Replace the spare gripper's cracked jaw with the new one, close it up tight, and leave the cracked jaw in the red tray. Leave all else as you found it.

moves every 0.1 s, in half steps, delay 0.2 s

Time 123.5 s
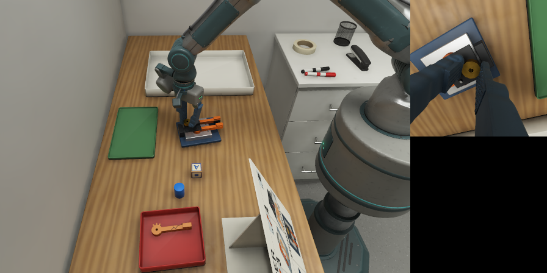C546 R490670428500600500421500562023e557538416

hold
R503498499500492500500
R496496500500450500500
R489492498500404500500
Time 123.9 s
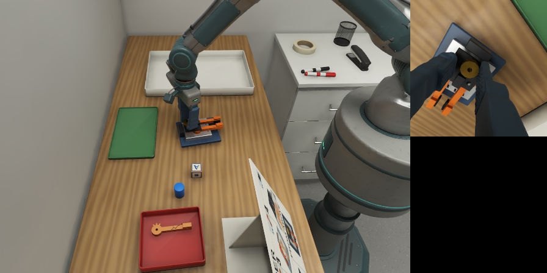C546 R491670428500600500448500585033e558538416

R488494493500376500500
R492496488500372500500
R496496484500370500500
R499496482500370500500
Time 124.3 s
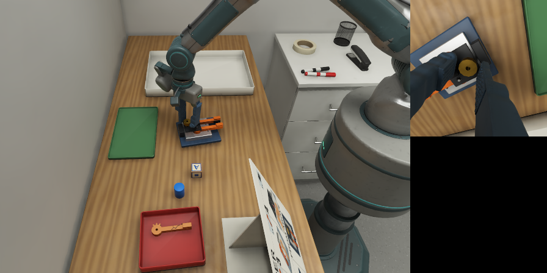C546 R489669428500600500411500546033e557538416

R504498482500372500500
R508498483500372500500
R513496486501372503500
R516496489500372503500
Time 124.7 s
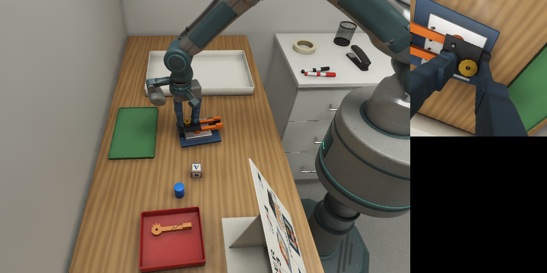C546 R488669424500600500409500459033e556539414

R519496492500372500500
R518498495502372499500
R517500502500372500500
R516502506500380500500
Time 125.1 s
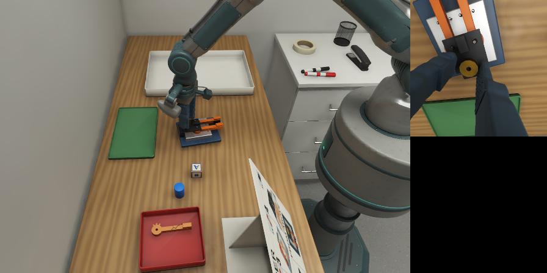C546 R491669422500600500475500403033e558537412

R511500506500422500500
R507498503501466498500
R503498502
hold
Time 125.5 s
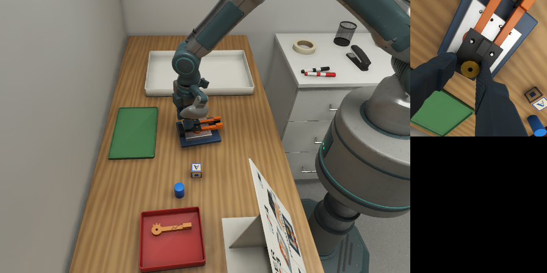C546 R493670422499600500550500414033e558536413

hold
R502498501499502502481
hold
hold
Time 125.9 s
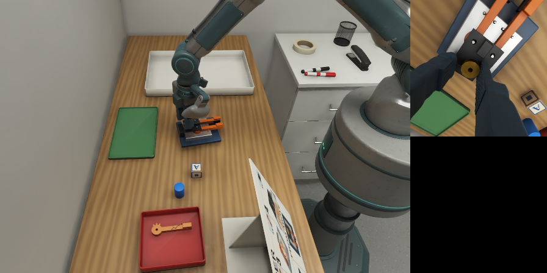C546 R493670422500600500553500415033e558536413

hold
hold
hold
R500496500502526501500
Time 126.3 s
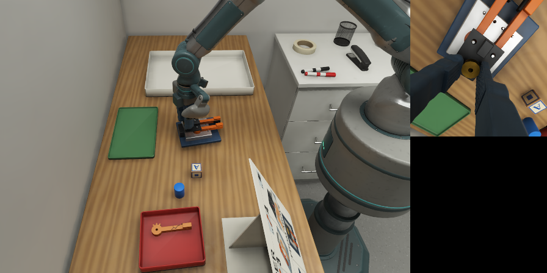C546 R493670422500600499552499415024e558536413

R495498501502574501500
R490498501500612500500
R490498503500626500500
R489498507500628500500
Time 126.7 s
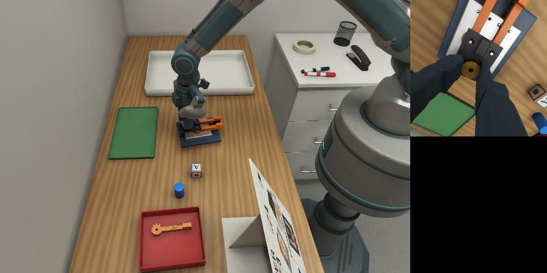C546 R492670422500600499533499406024e558536413

R491498509500630500500
R493498511500630500500
R496498512500628500500
R499498513500628500500
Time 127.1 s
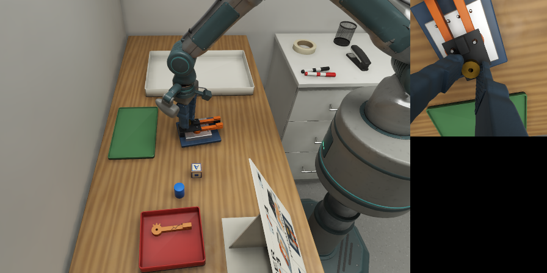C546 R490670423500600499447499415024e557538413

R501498513500628500500
R504498514500628500500
R507498513500628498500
R509498511500628498500
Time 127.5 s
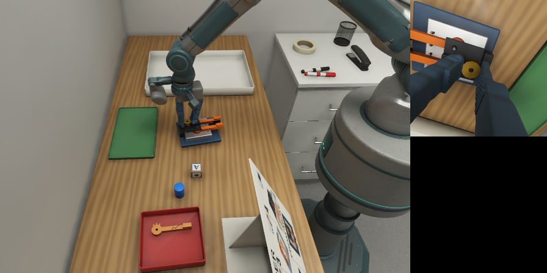C546 R489670426500600499401500488023e557539415

R511498509500628500500
R509498506500602500515
R506498503500556500510
hold
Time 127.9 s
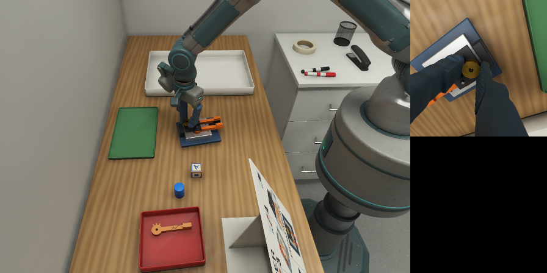C546 R491670428500600500429500570023e557538416

hold
hold
hold
R500494500500472500500
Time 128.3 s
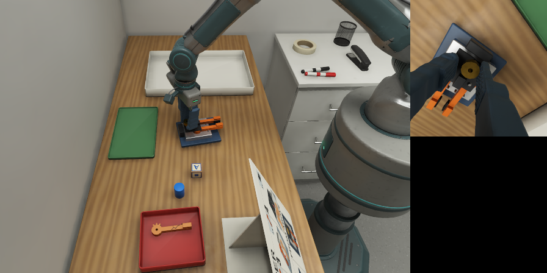C546 R491670428500600500448500585033e557538416

R491492499500426500500
R488492496500388500500
R490496490500372500500
R496496486500370500500
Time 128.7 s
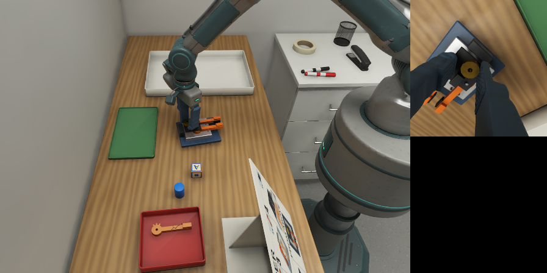C546 R490670428500600500431500572033e557538416

R498496484500372500500
R502496484500372500500
R506498482500372500500
R509496484499372502500
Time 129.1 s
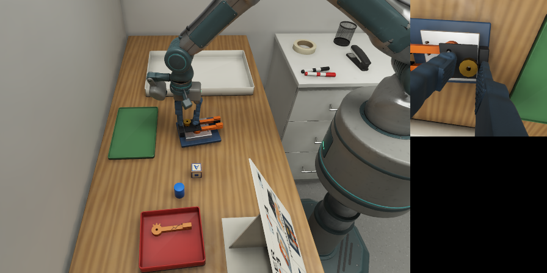C546 R488670426500600500400500491033e557539414

R513496487501372503500
R517496491501372501500
R520498494502372499500
R518498497500372500500
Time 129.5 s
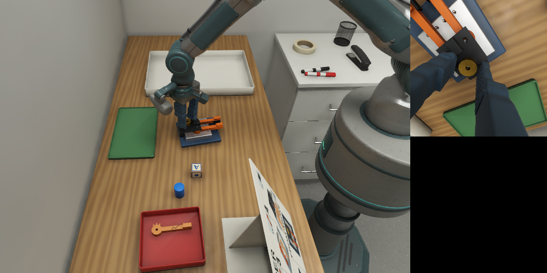C546 R489669422499600500445500417033e557538413

R517502504500370500500
R513502507500398500481
R509500505501446498500
hold
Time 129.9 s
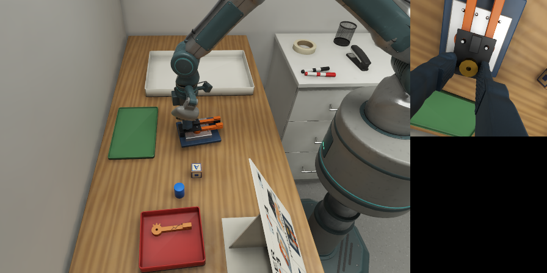C546 R492670422499600500531500405033e558536412

hold
hold
hold
R500496500502528501500
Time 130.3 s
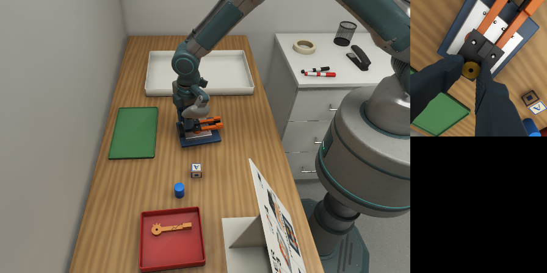C546 R493670422500600499553499415023e558536413

R494496501502574501500
R490496501500612500500
R488496504500628500500
R489496507500630502500
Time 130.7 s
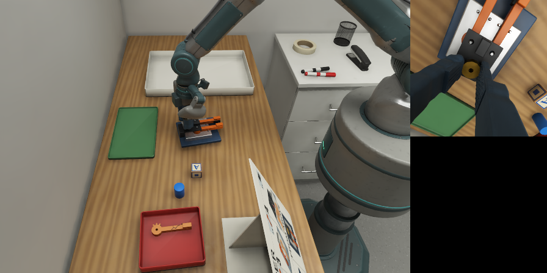C546 R492670422500600500533499406023e558536413

R491496509500628502500
R493496511501628502500
R496496512500628500500
R497496514500628500500
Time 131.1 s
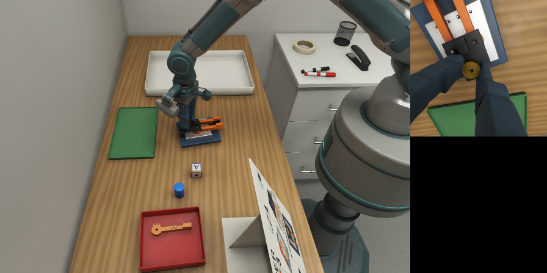C546 R490670423500600499447500415023e557538413

R500496514500628500500
R504496514500628500500
R506496515500628500500
R509496513500628500500
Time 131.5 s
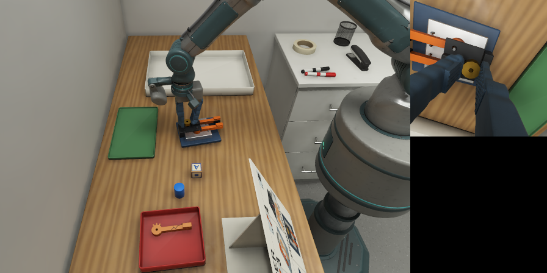C546 R489670425500600499401500488023e557539415

R512496511500630500500
R510496508500604500514
R507496504500556500510
hold
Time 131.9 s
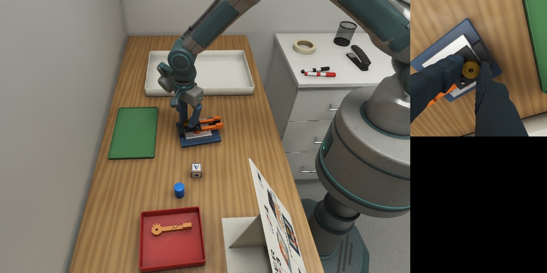C546 R490670428500600500429500570023e557538416

hold
hold
hold
hold
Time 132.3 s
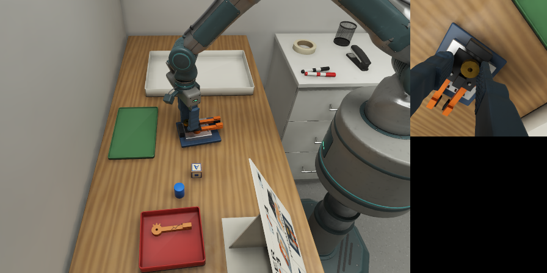C546 R491670428500600500448500585037e557538416

R502498501
hold
hold
hold
hold
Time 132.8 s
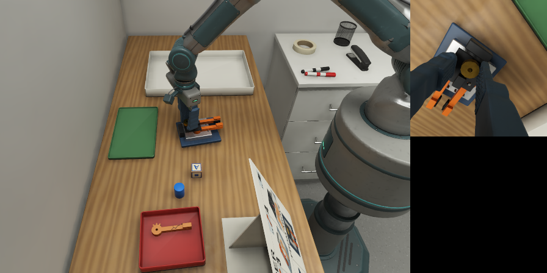C546 R491670428500600500448500585033e557538416

R496494500500450500500
R488492497500400500500
R486494492500372500500
R493496488500372500500
R496496484501372502500
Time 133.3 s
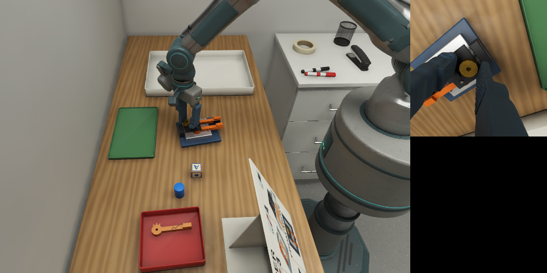C546 R489670428500600500417500555033e557538416

R500496484500372502500
R504498482500370500500
R507498485500370500500
R513498486500372500500
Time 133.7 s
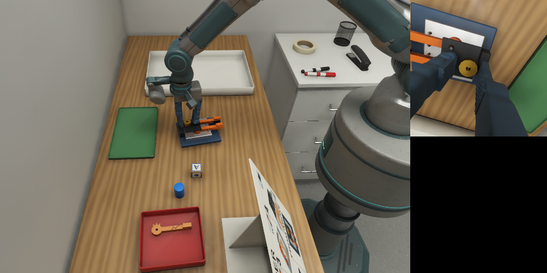C546 R488670425500600500405500469033e556539414

R516496489500372500500
R518496490500372500500
R518498495500372500500
R519500501500372500500
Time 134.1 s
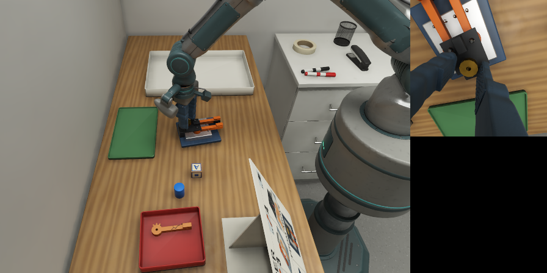C546 R490670422500600500465500406033e557537412

R516502508500380500500
R511500506500422500500
R506498502500468500500
R503498502
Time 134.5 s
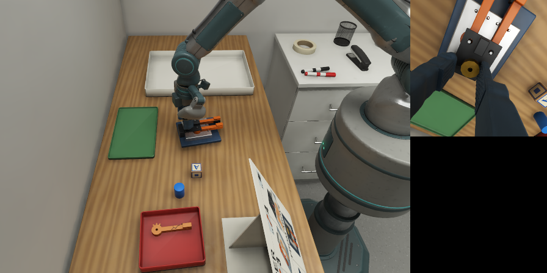C546 R493670422500600500547500412033e558536412

hold
hold
R502496501500500500481
hold
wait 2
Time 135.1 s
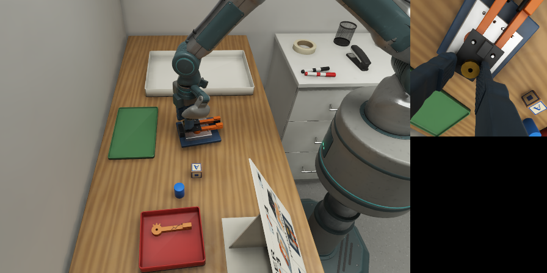C546 R493670422500600500552500415033e558536413

hold
hold
R502498501502516501500
R498498499502544501500
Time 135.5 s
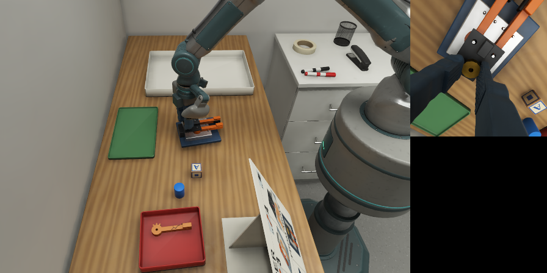C546 R493670422500600499552499415023e558536413

R496498500502566501500
R496498500502576501500
R495498503500576500500
R495498503500576500500
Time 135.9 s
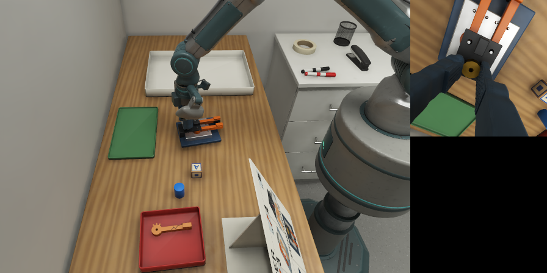C546 R492670422500600499529499404023e558537413

R496498504500576500500
R494496505500578500500
R495496505500578500500
R496496506500578500500
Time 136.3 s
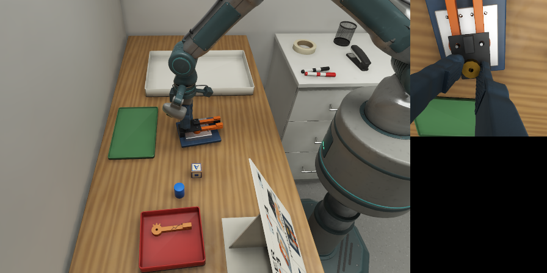C546 R491670423500600499477499403023e557537413

R497496506501580502500
R499498508500580500500
R500498506500564500500
R502498504500534500500
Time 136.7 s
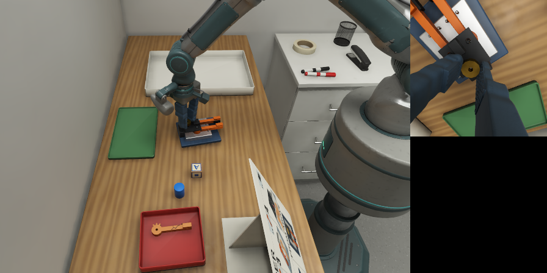C546 R489670423500600499431499427024e557538413

hold
R503496499502502501500
hold
hold
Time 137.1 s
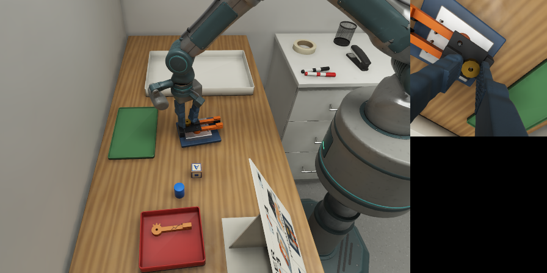C546 R489670424500600499414500450024e557539414

R503496499500500500514
R503496499500500500509
hold
hold
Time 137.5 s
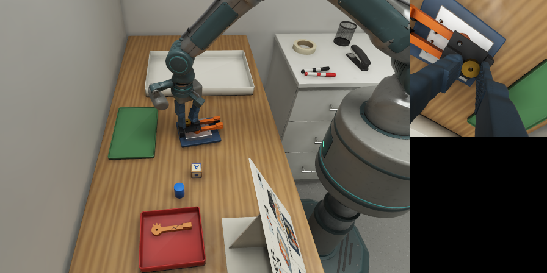C546 R489670424500600500413500450025e557539414

hold
R500486500
R497468498500500500540
R497436498499500502540
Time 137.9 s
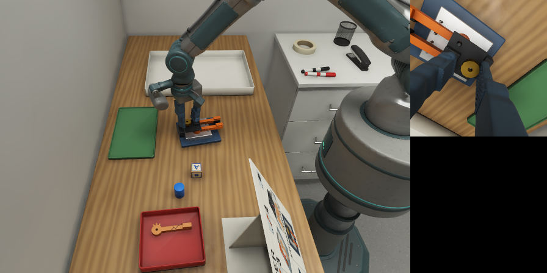C546 R489670424500600500413500450033e557539414

R501414498500500500540
R503398502500500500540
R503400502500500500528
R502420501
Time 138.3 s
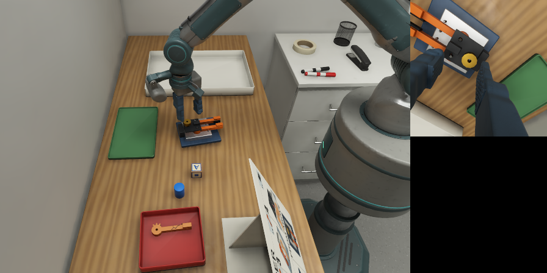C546 R488660424500600500413500450062e560533413

R502446501
R502474501
hold
R504498500
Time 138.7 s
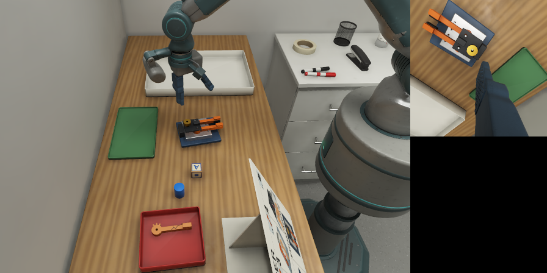C546 R488644424500600500413500450090e567525412

hold
hold
hold
hold
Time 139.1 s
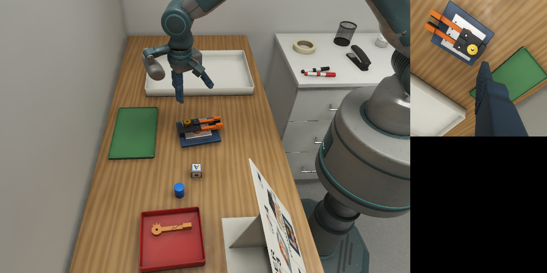C546 R488643424500600500413500450090e567525412

hold
hold
hold
hold
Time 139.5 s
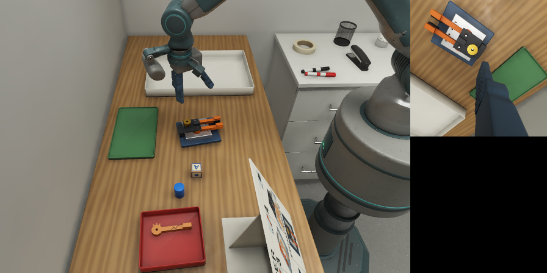C546 R488643424500600500413500450090e567525412

hold
hold
hold
hold
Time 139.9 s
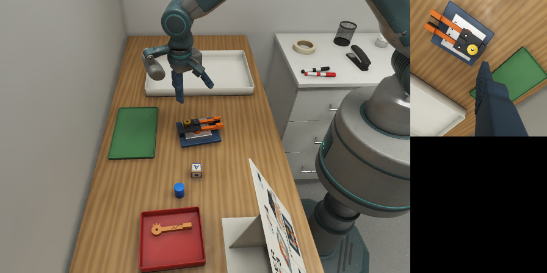C546 R488643424500600500413500450090e567525412

done
